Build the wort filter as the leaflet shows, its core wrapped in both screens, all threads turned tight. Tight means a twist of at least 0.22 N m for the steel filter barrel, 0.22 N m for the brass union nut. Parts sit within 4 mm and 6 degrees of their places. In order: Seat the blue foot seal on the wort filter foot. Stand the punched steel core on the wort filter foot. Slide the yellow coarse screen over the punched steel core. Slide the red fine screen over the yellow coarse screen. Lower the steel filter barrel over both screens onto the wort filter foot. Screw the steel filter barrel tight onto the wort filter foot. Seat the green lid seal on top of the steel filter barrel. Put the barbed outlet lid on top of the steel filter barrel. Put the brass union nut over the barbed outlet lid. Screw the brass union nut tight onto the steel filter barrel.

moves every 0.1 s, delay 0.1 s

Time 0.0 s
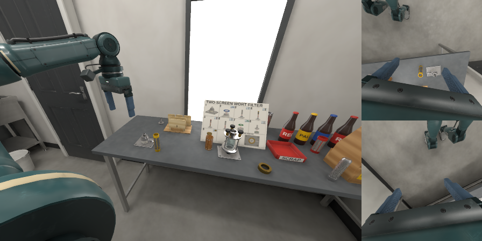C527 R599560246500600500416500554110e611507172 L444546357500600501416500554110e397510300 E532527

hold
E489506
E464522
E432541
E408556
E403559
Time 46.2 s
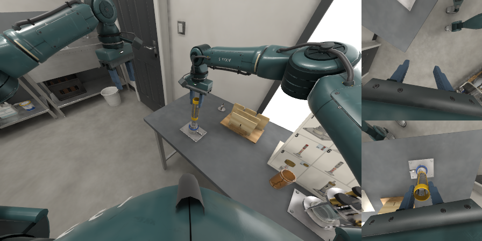C545 R518593366501600500420501561034e564526307 L446559360501600501461501408063e403527303 E503545

R500523500
R500516500
R500510500
R500504500
R500502500500500500516
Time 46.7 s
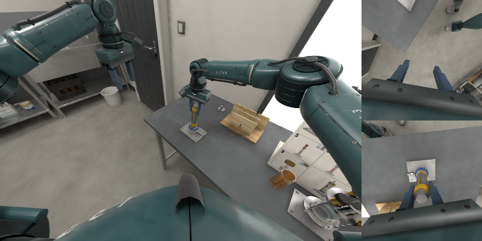C545 R518603366501600500420501560034e564532308 L446559360501600501461501408063e403527303 E503545

hold
R500500500
hold
R500497500
R500488500
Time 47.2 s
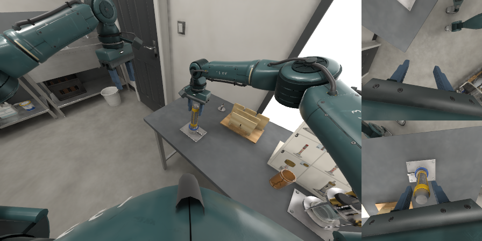C545 R518603366501600500420501560050e563532308 L446559360501600501461501408063e403527303 E503545

R500476500
R502462499
R508455497500501500500 L501500501
R522462494500506500500e521475492 L507501505
R536475491500512500525e533478489 L515501511
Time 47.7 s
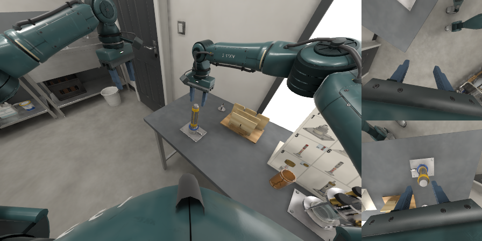C545 R522584364501600501423500563050e569521306 L447559361501600501461501408063e404527304 E503545

R544485490500516501500 L524502518
R546489489499518501500 L531503523
R547490489499519500500 L533504524
R546489489500518500500 L530503523
R545489488500518500500 L524502519
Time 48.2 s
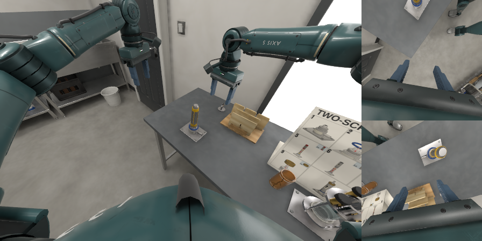C545 R544578359500600500445500583075e586516299 L461560371501600500461500408063e419526310 E503545

R546489488499518500500e530491479 L517501513
R546490488499518499500 L509501507
R545489488500518499500
R547489488500518500500
R548489488500518500500
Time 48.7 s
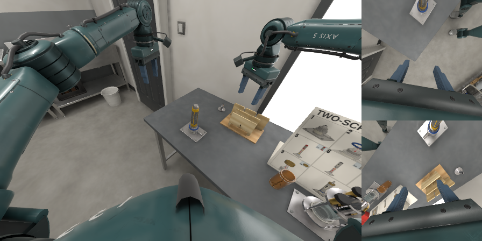C545 R572571352500600500480500598075e606512285 L467561376501600500461501408063e431526313 E503545

R548489488499518500500
R548489488499518500500e518498478
R548489488500518500500
R548489488500518499500
R548489488500518499500 L500499500
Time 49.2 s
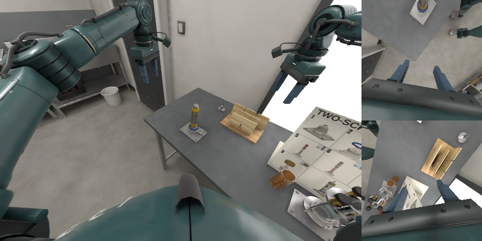C545 R599565345500600500514500599075e617512272 L467561376501600501461501408063e431526313 E503545

R545490488500517500500
R537491490500514500500
R526494493499510500500
R514497497
R504499499500501499500
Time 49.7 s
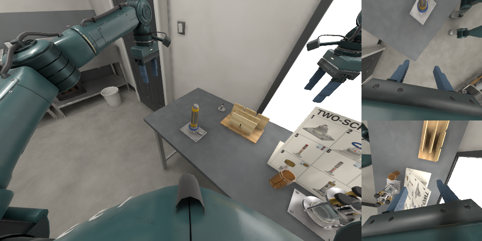C545 R616561341500600500536500593075e621514267 L467561376501600501461501408063e431526313 E503545

hold
hold
R500500501500500500500
hold
hold
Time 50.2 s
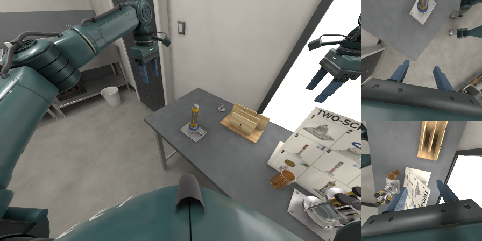C545 R616561341501600500536500593075e621514266 L467561376501600501461501408063e431526313 E503545

L501499500
hold
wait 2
B500499499
B500497495
B500495490
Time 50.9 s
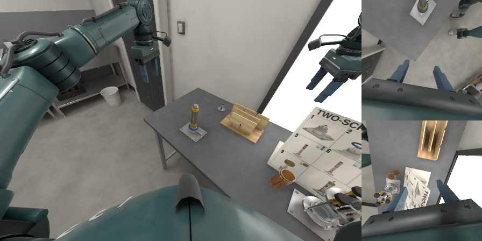C545 R616561341501600500536500593075e621514267 L468561376501600501461501408063e431526313 E503545

B501492484
B501489479
B501485474
B501483470
B501481465
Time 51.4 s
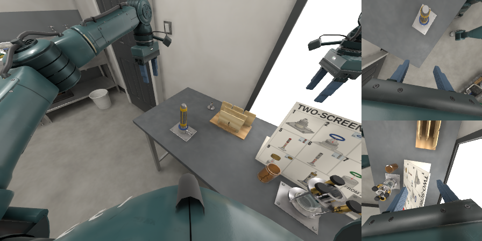C545 R616561341501600500536500593075e620514268 L468561376501600501461501408063e429526312 E503545

B501478460
B501476456
B501474452
B501472448
B501469444
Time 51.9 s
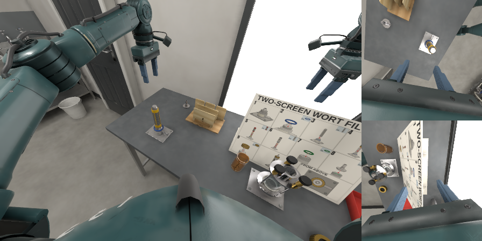C545 R616561341501600500536500593075e619514269 L468561376501600500461501408063e428526311 E503545

B501467441
B501466438
B501465436
R500500499 B501464433
B501463431
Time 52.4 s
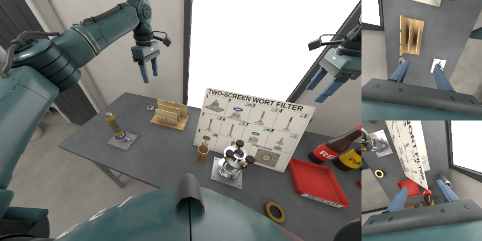C545 R616561341501600500536500593075e618514269 L467561376501600500461501408063e427526311 E503545

B501462430
B501461429
B501460428
B501460428
B501461428
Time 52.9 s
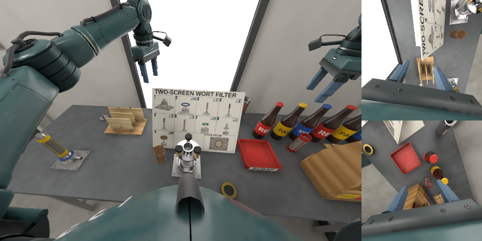C545 R616561341501600500536500593075e618514269 L467561376501600500461501408063e427525311 E503545

B501461428
B501461429
B501462430
B501463431
B501464434
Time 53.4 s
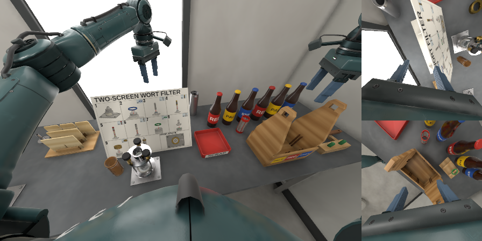C545 R616561341501600500536500593075e618514269 L467561376501600500461501408063e427525311 E503545

B501465436
B501466439
B501468441
B501470445
B501472448
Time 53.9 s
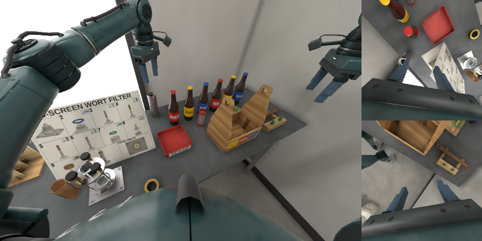C545 R616561341501600500536500593075e619514269 L467561376500600500461501408063e428525311 E503545

B501474452
B501476457
B501479461
B501481465
B501484470
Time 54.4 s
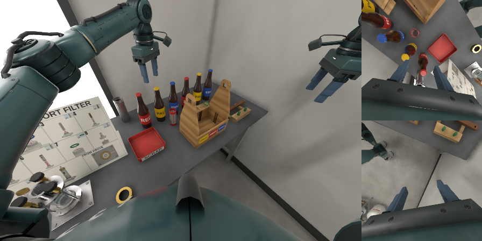C545 R616561341501600500536500593075e620514268 L467561376500600500461501408063e429526312 E503545

B501486475
B501489480
B501492485
B501495491
B500498496
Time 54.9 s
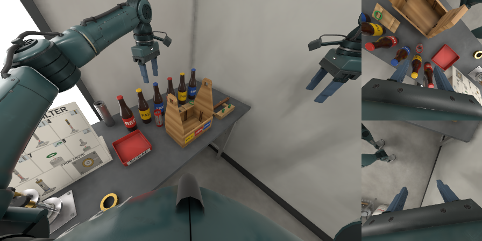C545 R616561341501600500536500593075e621514267 L467560376500600501461501408063e431526313 E503545

hold
hold
hold
hold
L500510501
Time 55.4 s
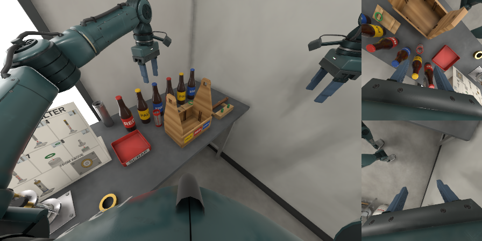C545 R616561341501600500536500593075e621514266 L467561376501600501461501408063e431526313 E503545

L499522502
L497535503
L497544504
L498549504
L498549504
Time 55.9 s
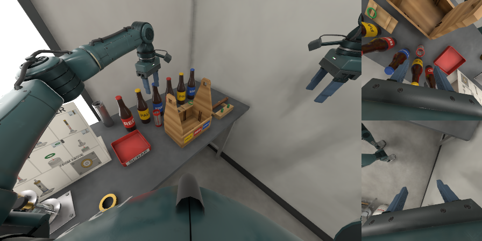C545 R616561341501600500536500593075e621514266 L467577378501600500461501408063e429533313 E503545

L498548504e500521501
L497545504e501519500
L498535503e502516500
L499525502e502510500
L500513501e502505501
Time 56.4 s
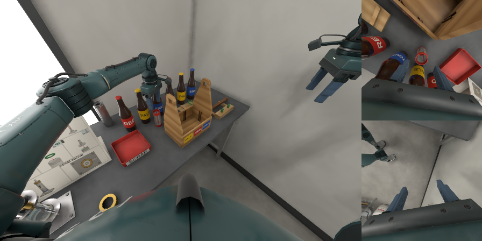C545 R616561341501600500536500593075e621514266 L465600380501600500461501408063e429545314 E503545

Le501502501
hold
hold
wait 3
L499500500
hold
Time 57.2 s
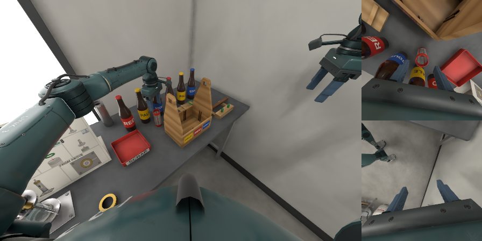C545 R616561341501600500536500593075e621514266 L465602380501600501461501408063e429546314 E503545

hold
hold
L500511500
L500522500500500500491
L500529499
L501530500
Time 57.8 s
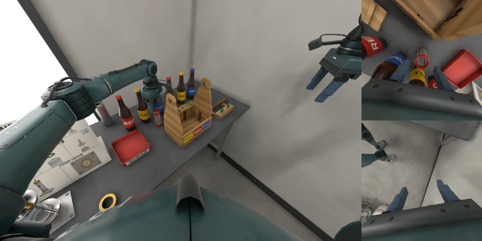C545 R616561341501600500536500593075e621514266 L465608380501600501461501408054e430550313 E503545

L501524500
L500515500500500500483
L499507500
hold
hold
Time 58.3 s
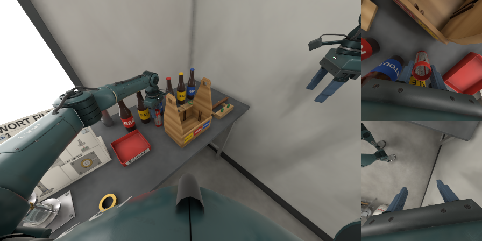C545 R616561341501600500536500593075e621514266 L465617380501600500461501408040e432553313 E503545

L500499500
L500490500
L500477500
L500464500
L500455500
L500450500e497472502
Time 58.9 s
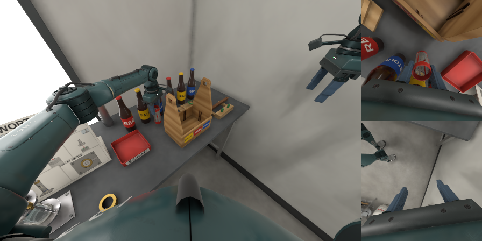C545 R616561341501600500536500593075e621514266 L465608380501600501461501408040e430549313 E503545

L500449500
L499449500
L498450499
L493450499
L486452498
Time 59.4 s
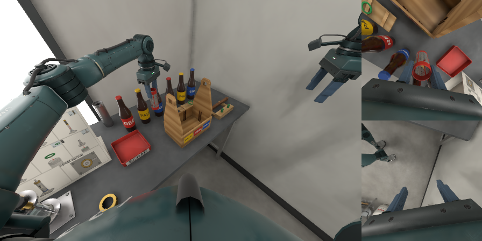C545 R616561341501600500536500593075e621514266 L465581380501600501461501408040e429536314 E503545

L478455496
L472459495
L466465495
L461471494e479484491
L456477493e475487489
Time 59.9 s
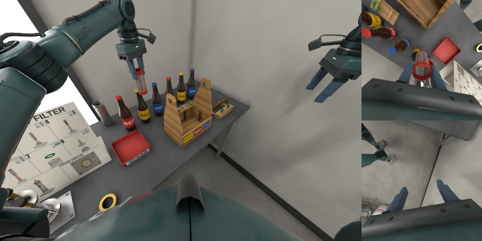C545 R616561341501600500536500593075e621514266 L452557377501600501461501408040e423525311 E503545

L453481492e474491488
L452485492
L452487492
L453487493
L455487493
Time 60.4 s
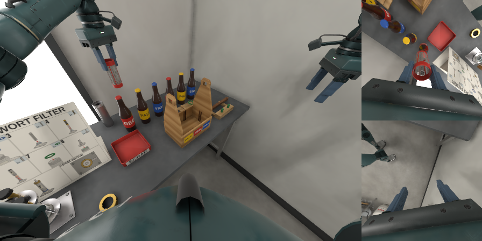C545 R616561341501600500536500593075e621514266 L427547373501600501461501408040e410520305 E503545

L464490494
L475493496
L488497498
hold
L500500501
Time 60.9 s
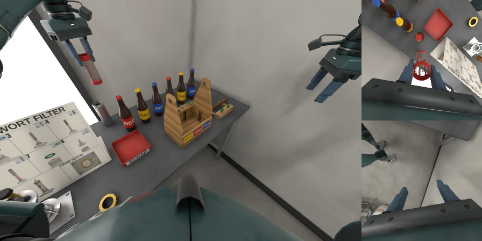C545 R616561341501600500536500593075e621514266 L410543370501600501461501408040e405519301 E503545

L500500501
hold
hold
B500501504
B501504512
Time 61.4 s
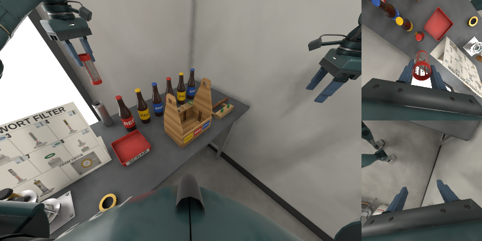C545 R616561341501600500536500593075e621514266 L410543370501600501461501408040e405519302 E503545

B502507521
B502509529
B502511537
B502513544
B503515551
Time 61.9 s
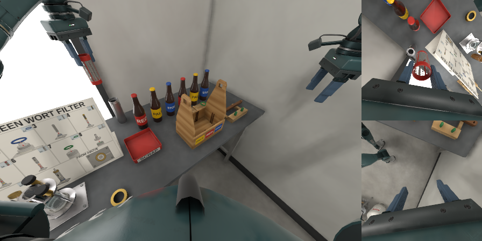C545 R616561341501600500536500593075e623514264 L410543370501600501461501408040e407519303 E503545

B504517558
B504519564
B504521568
B504522572
B504523576
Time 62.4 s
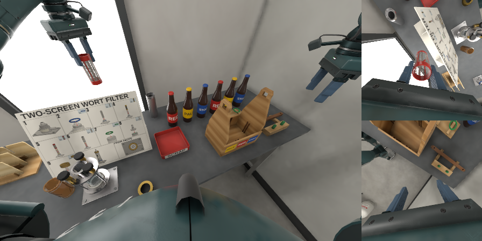C545 R616561341501600500536500593075e624514263 L410543370501600501461501408040e408519304 E503545

B504524579
B504525581
B504525582
B504524582
B504524581
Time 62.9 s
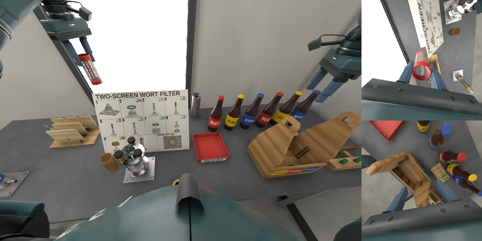C545 R616561341501600500536500593075e624514262 L410543370501600501461501408040e409519304 E503545

B504524579
B504523576
B504522572
B503521568
B503519563
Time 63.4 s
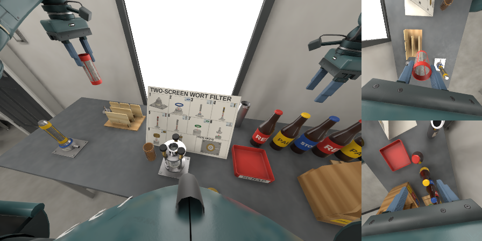C545 R616561341501600500536500593075e624514263 L410543370501600501461501408040e408519304 E503545

B503517558
B503515551
B503513544
B503511536
B502508529
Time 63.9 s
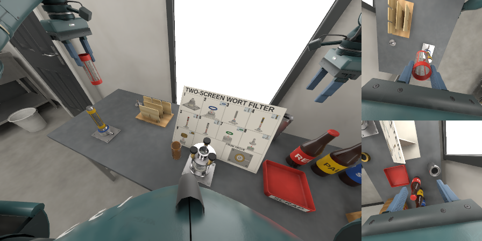C545 R616561341501600500536500593075e623514264 L410543370501600501461501408040e407519303 E503545

B501506520
B501504512
hold
hold
hold
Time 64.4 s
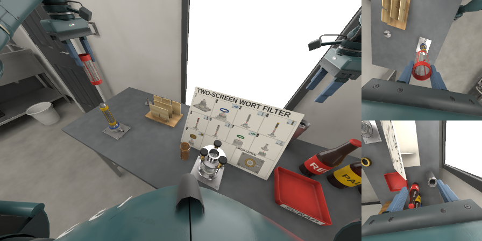C545 R616561341501600500536500593075e621514266 L410543370501600501461501408040e405519302 E503545

hold
hold
hold
hold
R505507501500501500500 L498508499
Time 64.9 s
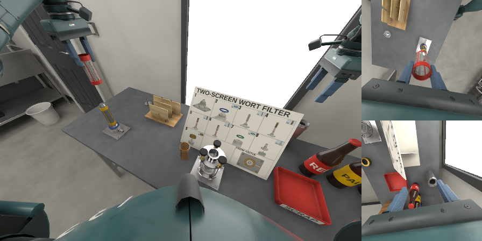C545 R616561341501600500536500593075e621514266 L410543370501600501461501408040e405519302 E503545

R511516502500502500500 L496517498
R517525503500503500500 L493527497
R521531503500503500500 L491533496
R524535503500504500500 L491536496
R525536504500504500500 L491535496
